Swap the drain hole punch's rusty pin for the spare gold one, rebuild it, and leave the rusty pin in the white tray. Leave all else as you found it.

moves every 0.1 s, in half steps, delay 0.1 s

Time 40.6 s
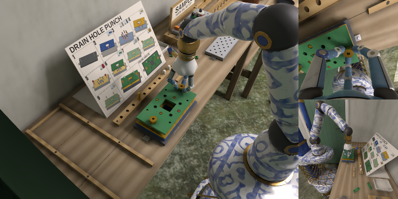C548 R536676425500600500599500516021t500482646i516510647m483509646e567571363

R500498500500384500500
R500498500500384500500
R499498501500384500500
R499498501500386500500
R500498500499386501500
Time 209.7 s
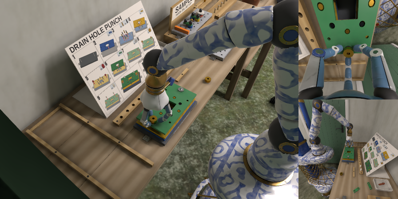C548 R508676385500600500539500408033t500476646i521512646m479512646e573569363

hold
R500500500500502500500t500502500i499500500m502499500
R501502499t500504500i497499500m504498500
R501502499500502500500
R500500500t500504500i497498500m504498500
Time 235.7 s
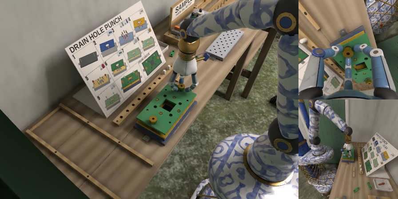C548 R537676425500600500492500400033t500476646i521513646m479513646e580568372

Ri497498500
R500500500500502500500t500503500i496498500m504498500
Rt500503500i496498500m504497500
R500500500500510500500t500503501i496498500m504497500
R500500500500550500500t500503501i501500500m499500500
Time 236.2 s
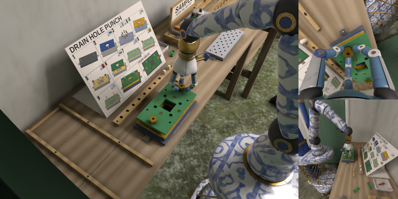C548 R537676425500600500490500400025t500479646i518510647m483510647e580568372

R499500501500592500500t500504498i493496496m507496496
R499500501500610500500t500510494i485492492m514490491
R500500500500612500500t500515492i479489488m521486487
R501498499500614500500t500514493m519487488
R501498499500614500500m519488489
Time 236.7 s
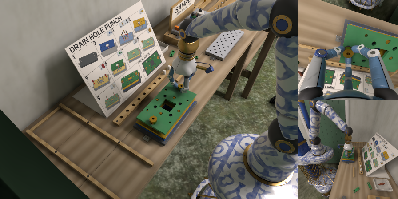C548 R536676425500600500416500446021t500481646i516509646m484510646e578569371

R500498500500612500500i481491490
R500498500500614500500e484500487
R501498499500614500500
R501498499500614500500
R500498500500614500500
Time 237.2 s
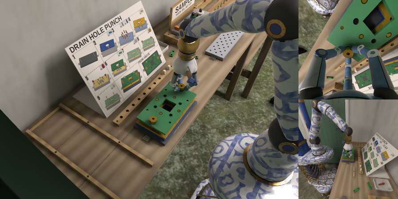C548 R536676425500600500414500550021t500481646i516509646m484509646e574569368

R500498500500612500500
R500498500501614501500
R500498500501614501500
R500498500500612500500e480506483
R499498499500612500500
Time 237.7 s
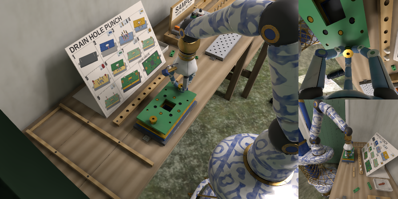C548 R537676425500600500505500600021t500481646i516509646m484509646e571569366

R499498499500614500500
R500498500500614500500
R499498499500614500500
R499498499500612500500
R500498500500612500500e469514478
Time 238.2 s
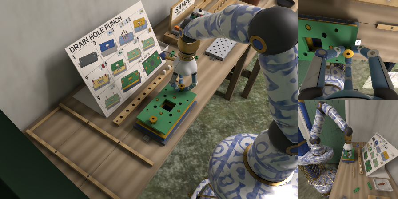C548 R537676425500600500591500542021t500481646i516509646m484510646e565572361

R500498500500614500500
R499498501500612500500
R499498501500604500500
R500498500501566499500
R500498500
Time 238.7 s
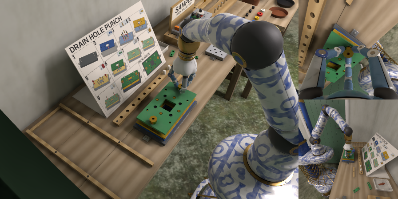C548 R537676425500600500584500446021t500482646i516509646m484510646e556576355

hold
R500498500501500501500t500509496i487494494m513491493
hold
hold
Rt500507497i490495495m510493495
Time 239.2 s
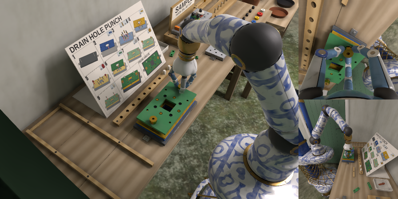C548 R537676425500600500581500442021t500481646i516509646m484509646e555577354

R497498500t500502499i496498499m504498499
R497498500500498500500t500499500i501500500m500501500
R500498500500490500500i501500500m499500500
R500498500500450500500t500498500i501501499m498500499
R500500500499408499500t500497500i501501499m498501499
R500500500500390500500t500497500i502500499m498502499
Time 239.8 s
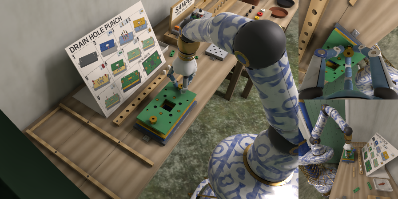C548 R536676425500600500594500466026t500479646i519512647m482510646e557575355

R500500500500386500500t500499500m498501500
R501498501500386500500t500499500i502501500m498501500
R500498500500388500500t500499500
R500500500500388500500
R500500500500386500500t500499501m499500501
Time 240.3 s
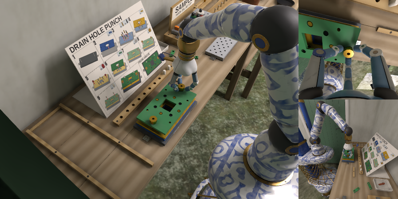C548 R536676425500600500574500567031t500477646i521512646m480512646e566571361

R500498500500386500500
R500498500499386499500t500499500
R500500500499388499500e510498510
R500500500500388500500
R501500499500386500500
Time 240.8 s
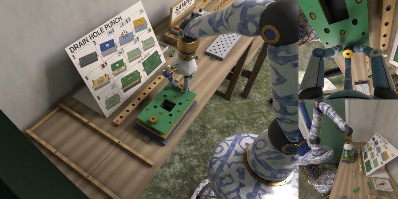C548 R536676425500600500474500597033t500475646i521513646m479512647e571570365

R501500501500386500500
R500500503500388500500
R500498500499386499500
R500500500499386499500
R500500500500388500500
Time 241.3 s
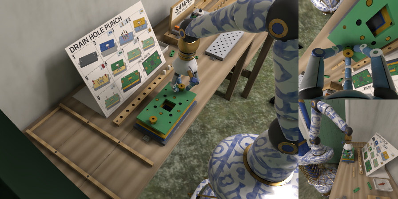C548 R536676425500600500402500521033t500475646i521513646m479512647e575569369

R500500500500388500500
R501500499500386500500
R500500500500386500500
R500498500500386500500
R500498500500386500500
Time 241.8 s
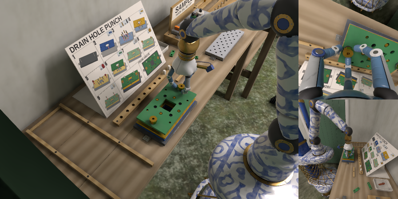C548 R536676425500600500436500423033t500475646i521513646m479512647e578568371

R500500500500394500500
R500500500500434500500
hold
R500500500500498500500
hold
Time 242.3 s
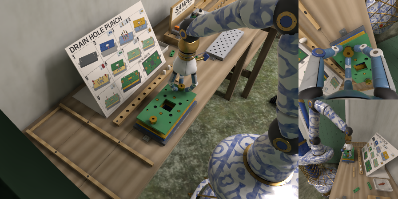C548 R536676425500600500493500400033t500475646i521513646m479512647e580568373

Rt500502501i499499501m503498500
Rt500504501i497498501m505497500
Rt500504500
R501500501500502500500t500506500i495497500m505497500
Rt500506500i495497500m505497500
R500500500500502500500t500501500i495496500m501500500
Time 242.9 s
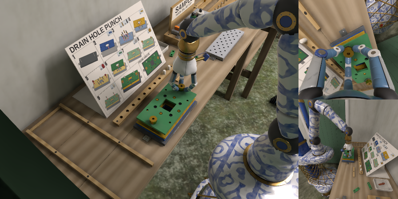C548 R536676425500600500492500400024t500480647i518511647m483510647e580568373

R501500499500510500500t500505497i492495496m509495495
R501500499500550500500t500512493i484491490m516491490e490500490
R500500500500594500500t500515492i482490488m520489488
R499500501500612500500t500512494i484493491m517489490
R500498500500614500500t500513494i482493491m517488490
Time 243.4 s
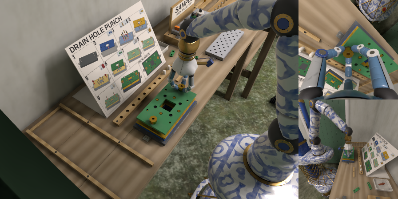C548 R537676425500600500446500416021t500482646i517507646m485510647e579568372

R500498500500614500500t500514493i479493489m519486488
R500498500500614500500t500515493i478492488m520485487
R500498500500616500500
R499498501500616500500i478492488
R499498501500614500500
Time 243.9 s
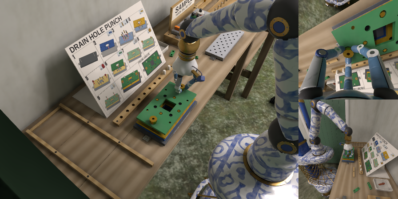C548 R537676425500600500401500511021t500482646i516508646m484510647e576569369

R500498500500614500500
R500498500500614500500i478494488m520486487e483502486
R500498500500616500500
R500498500500616500500
R501498501500614500500
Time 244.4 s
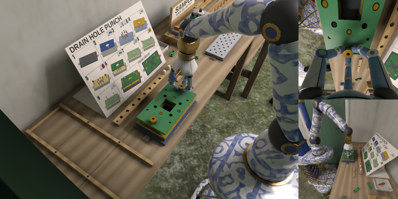C548 R536676425500600500465500594021t500482646i516509646m484509647e572569366

R501498501501614501500
R501498501501614501500
R500498500500616500500m520485488
R500498500500616500500e473510479
R500498500500614500500
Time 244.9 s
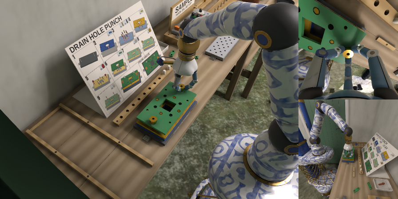C548 R536676425500600500568500573021t500482646i516509646m484509647e567571363

R501500499500614500500
R501498499500614500500
R501498499500614500500
R501500499500614500500
R499498499500606500500
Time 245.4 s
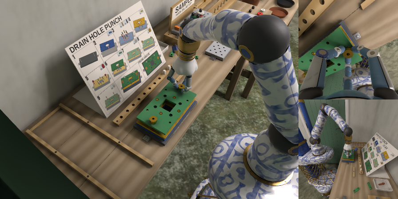C548 R537676425500600500596500473021t500482646i515509646m483509647e559574358

R499498499501566499500
R499498499500522500500
R499498499500504500500
hold
hold
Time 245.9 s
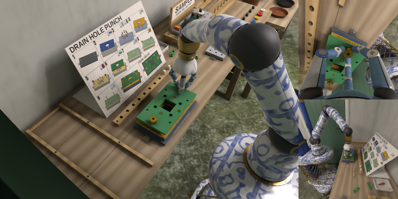C548 R537677425500600500577500436021t500482646i515509646m483509647e555577355

Rt500511495i484494492m516489490
R500498497500496500500t500504499i494498498m506496498
Rt500499500i501500500m499500500
R499498499500490500500t500499500i501501500m499501500
R499500499500448500500t500499499i501501499m498501499
R501500499500404500500t500498499i501501499
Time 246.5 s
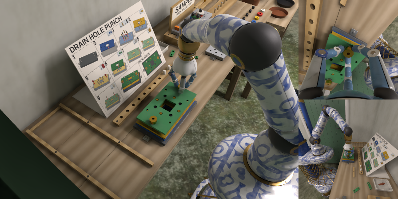C548 R536676425500600500582500443025t500480647i518511647m482510647e555577355

R501500499500388500500t500496499i503501499m496502500e530484518
R500498500500386500500t500497500
R499498501500386500500t500499500i502501500
R501500501500384500500m498501500
R500500500500384500500t500500501m499501500
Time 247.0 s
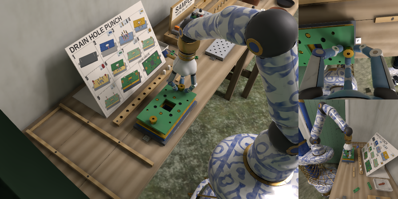C548 R536676425500600500589500545032t500477646i520512646m478511647e563572360

R500498500500386500500t500499501m500501500
R501498501500386500500
R500500500500386500500t500499500i501500501
R500500500500384500500
R500500500500384500500
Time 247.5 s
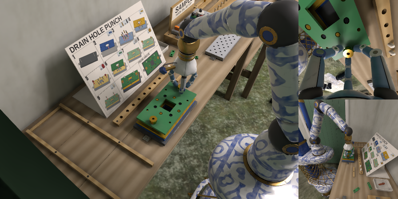C548 R536676425500600500500500600033t500476647i521512647m478512647e570570365

R500500500500386500500
R500500500500386500500
R500498500500386500500
R500498500499386499500
R500500500499384499500
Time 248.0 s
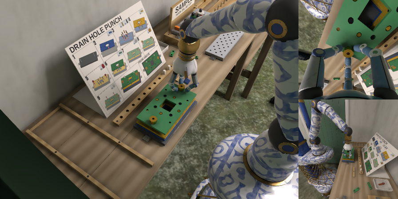C548 R537676425500600500410500545034t500475647i521512647m478513647e575569368

R500500500500386500500
R500500500500386500500e507498504
R500500500500384500500
R500500500500384500500
R503500500500386500500
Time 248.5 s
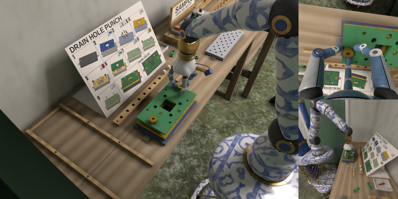C548 R536676425500600500420500440034t500475647i521512647m478513647e577569371

R500500500500386500500
R500500500500394500500
R500498500500434500500
R500498500500476500500
hold
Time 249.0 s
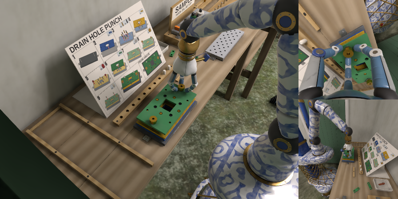C548 R536676425500600500492500400034t500475647i521512647m478513647e580568373

hold
Rt500503500i496498500m503498500
R500498500500502500500t500505500i495497500m505497500
Rt500505500i495497499
R500500500500502500500t500505500i494497499m506497499
Rt500505500i499499499m506497499
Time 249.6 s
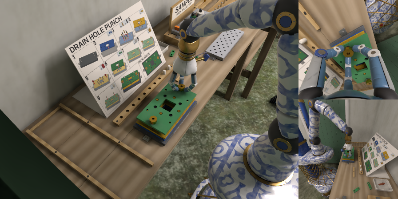C548 R536676425500600500492500400025t500480647i518510647m482510647e580568373

R500500500500510500500t500501499i498499499m502499499
R500500500500550500500t500506497i490494495m509495496
R501500499500594500500t500511494i483491491m514491491
R500500500500612500500t500513494i482491491m515489491
R500500500500614500500t500514493i482491490m516488490
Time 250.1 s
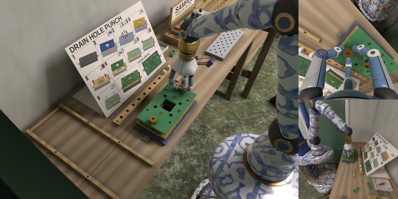C548 R536676425500600500446500416021t500481646i517509646m485510646e579568372

R500498500500614500500t500515493i481489489m518487489e484500487
R500498500500614500500t500516492i480489488
R500498500500614500500m518487488
R500498500500614500500
R500498500500616500500
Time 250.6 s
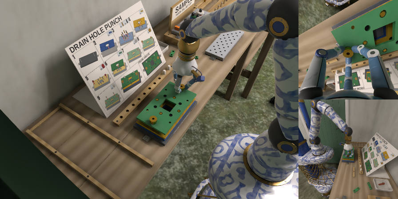C548 R536676425500600500401500510021t500481646i516509646m485510646e576569369

R500498500500614500500
R501498499500614500500
R501498499500614500500
R500498500500614500500m518486489
R500498500500616500500e483506483
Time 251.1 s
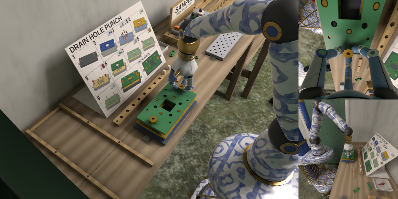C548 R537676425500600500464500593021t500482646i516509646m485510646e572569367

R500498500501616501500
R499498499501614501500
R499498499500614500500
R499498499500614500500
R500498500500614500500i481488489m518485488e473508479
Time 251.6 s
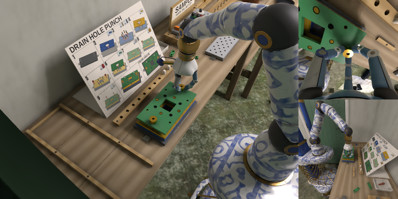C548 R537677425500600500567500574021t500482646i516510646m484510646e568571363

R499498499500614500500
R499498499500614500500
R499498499500614500500
R499498499500614500500
R499498499500608500500
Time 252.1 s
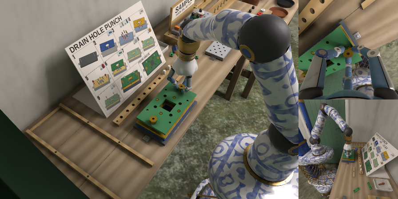C548 R537677425500600500596500473021t500482646i516509646m485510646e560574358

R499498499500566500500
hold
R499498501500502500500
hold
Rt500512495i485491492m513489492
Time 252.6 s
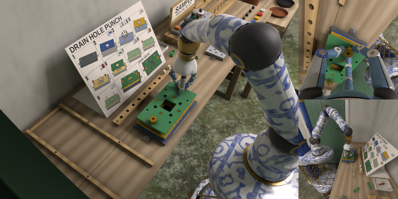C548 R537677425500600500578500437021t500481646i517510647m485510647e555577355

Rt500504499i495497498m505496498
Rt500499500i501500500m499500500
Rt500499500i501500500m499500500
R500500500500490500500t500498499i501500499m498500499
R500500500500448500500t500498499i501501499m498500499
R500500500500406500500t500496499i503501499m497501499
R500500500500388500500t500497500
R500500500500384500500i502501500m497502500
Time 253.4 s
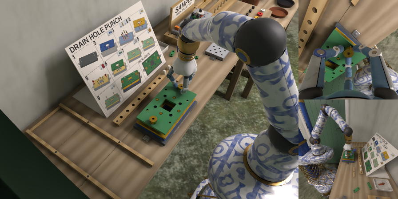C548 R536677425500600500596500471028t500478646i519511646m482511646e559575357

R500500500500384500500t500499501e527488515
R501498501500386500500
R501498499500386500500m499500501
R500500500500386500500
R501500501500384500500
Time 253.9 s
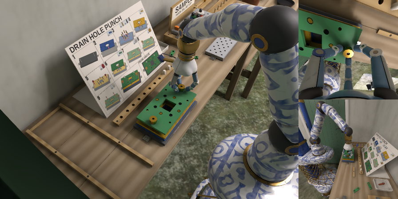C548 R536676425500600500569500573033t500476646i521512646m479513646e567571362

R501500501500384500500
R500500500500386500500
R500498500500386500500
R500498500500386500500
R500500500499386499500
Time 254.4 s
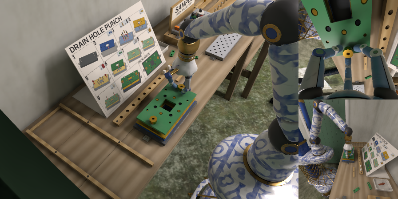C548 R537677425500600501466499594033t500476646i521512646m478512647e572569366

R500500500499386499500
R500500500500384500500
R500500500500384500500
R500500500499386499500
R500500500500386500500
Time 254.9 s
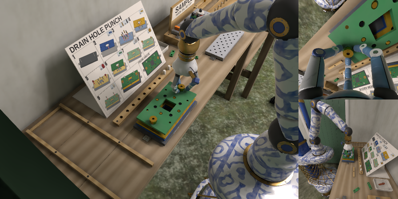C548 R536677425500600500401500511033t500476646i521512646m478512647e576569370

R500500500500384500500e506498503
R500498500500384500500
R500500500500384500500
R503500500500386500500
R500498500500394500500
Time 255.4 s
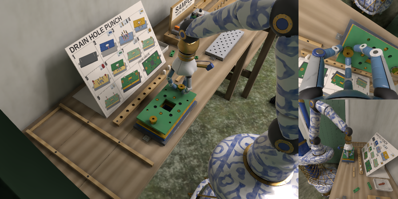C548 R536677425500600500446500416033t500476646i521512646m478512647e578569372

R500498500500434500500
hold
R500500500500498500500
hold
Rt500502500i498499500m503498499
Rt500505500i497498500m505497499
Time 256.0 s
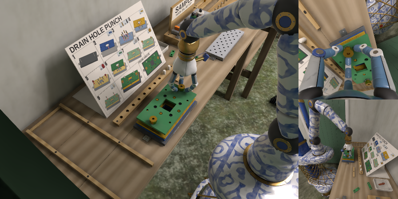C548 R536677425500600500494500400033t500476646i521512646m478512647e580568373

Rm505497500
Rt500505500i496498500m504498500
R500500500500502500500t500505500i496498500m499500500
Rt500499500
R500500500500510500500t500504498i496498498m506496497
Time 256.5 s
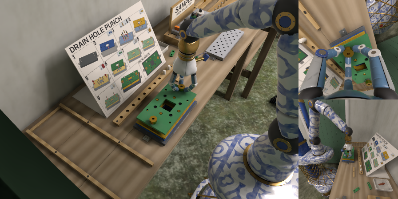C548 R536676425500600500493500400024t500481647i518510647m482510647e580568373

R500500500500550500500t500509495i489493494m514492494
R500500500500594500500i490494494
R501500499500612500500t500511495i487494493m513493494
R501500499500616500500t500512495i485493492m514492493
R500500500500616500500t500513494i483492491m516491491
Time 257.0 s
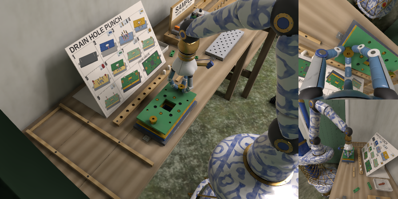C548 R536677425500600500438500422021t500482646i517509646m484509646e579569372

R499498499500614500500t500515493i482491490m518490490
R499498499500614500500i481490489m519489489
R499500499500616500500e483502486
R499500499500616500500
R499498499500616500500
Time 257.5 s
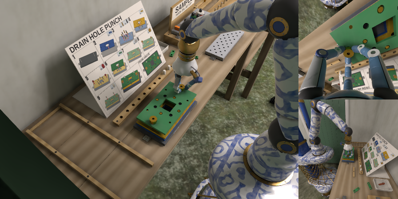C548 R537677425500600500402500521021t500482646i517509646m484508646e575569369

R499498499499616501500
R499500499500616500500
R497500500500614500500
R497498500501614501500
R497498500501616501500
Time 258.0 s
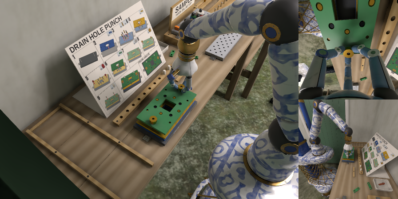C548 R537677425500600500475501597021t500482646i517509646m484508646e571570367

R499500501500616500500e477506483
R499498501500614500500
R499498501500614500500
R499500501501616501500
R499500501503616500500
